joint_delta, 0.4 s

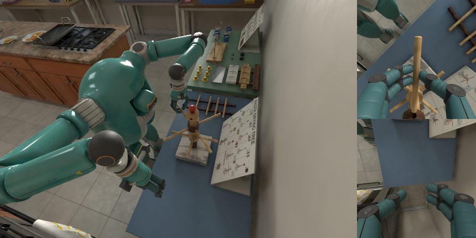R joints 133 109 -102 116 109 -92 33, 367 -400 380, 18 1 -98, 98 0 18, 34, tips 0 -26 146, 12 25 146, -12 25 147. L joints 94 48 -67 128 -84 92 146, 307 61 235, 0 -1 -100, 71 71 -1, 7, tips 0 12 145, 12 -12 146, -12 -12 146. Torso joints 478. Base. Camera 549 -512 902, -27 58 -77, 95 31 -10

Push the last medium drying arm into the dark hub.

R500500500500500500500499t500500500i500500500m500499500 L504489497483493501494493t500490496i500508497m500508497
